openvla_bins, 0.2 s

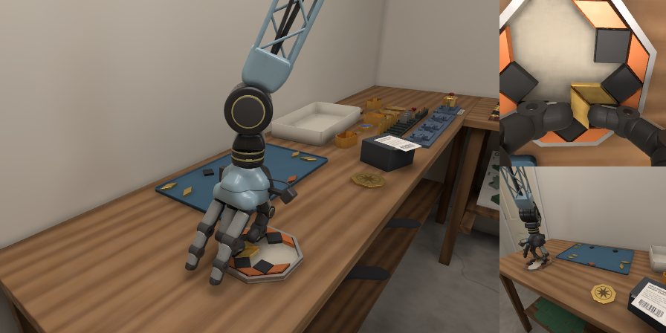R -10 157 696, -3 93 36, -63 26 -73, 13, tips 0 -22 158, 30 113 166, 0 15 160, -30 113 166. Camera 445, -2 -91 -41

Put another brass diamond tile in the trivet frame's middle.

127 128 128 127 127 126 18 128 128 129 128 128 128 128 129 129 128 128 128
